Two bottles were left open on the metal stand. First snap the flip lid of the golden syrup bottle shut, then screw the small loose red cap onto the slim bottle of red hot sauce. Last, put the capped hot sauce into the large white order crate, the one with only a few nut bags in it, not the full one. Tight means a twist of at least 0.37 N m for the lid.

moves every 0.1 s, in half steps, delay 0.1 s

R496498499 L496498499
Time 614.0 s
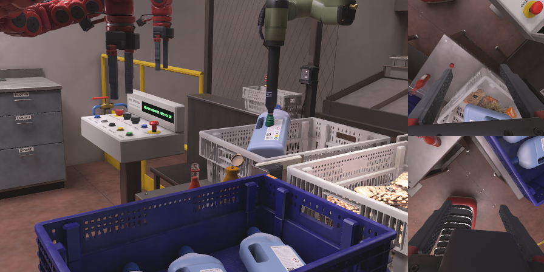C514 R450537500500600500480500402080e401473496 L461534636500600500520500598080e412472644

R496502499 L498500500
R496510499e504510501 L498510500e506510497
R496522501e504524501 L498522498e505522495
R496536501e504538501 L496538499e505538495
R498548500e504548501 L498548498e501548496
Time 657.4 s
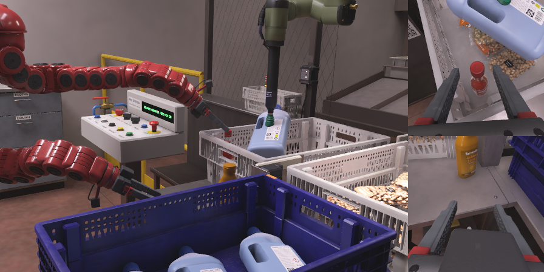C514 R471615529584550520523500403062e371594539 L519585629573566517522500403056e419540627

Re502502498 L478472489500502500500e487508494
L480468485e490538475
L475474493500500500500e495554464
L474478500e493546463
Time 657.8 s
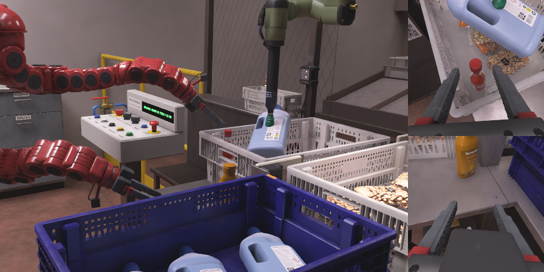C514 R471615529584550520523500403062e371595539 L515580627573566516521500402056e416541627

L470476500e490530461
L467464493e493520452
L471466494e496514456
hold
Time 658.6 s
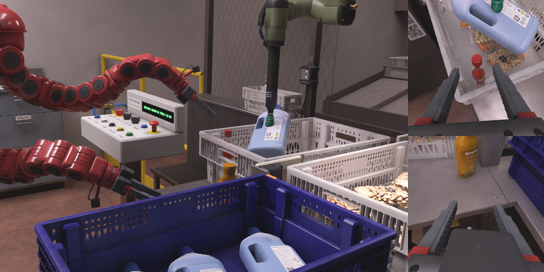C514 R471615529584550520523500403062e371595539 L508573627573567516522500402056e413549616

hold
hold
hold
hold
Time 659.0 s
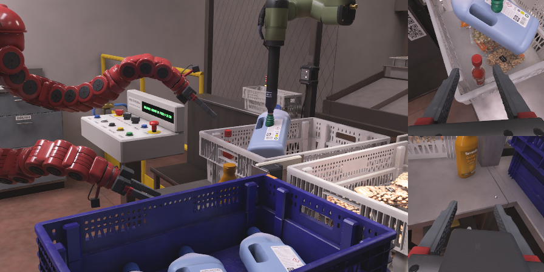C514 R471615529584550520523500403062e371595539 L508573627573566517522500402056e413549616

hold
hold
hold
hold
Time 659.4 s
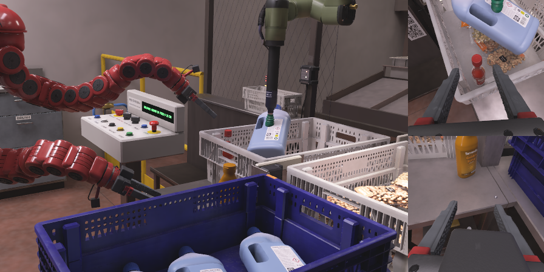C514 R471615529584550520523500403062e371595539 L508573627573566517522500402056e413549616

hold
hold
hold
hold
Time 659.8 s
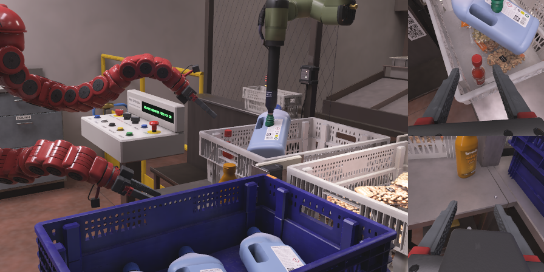C514 R471615529584550520523500403062e371595539 L508573627573566517522500402056e413549616

done
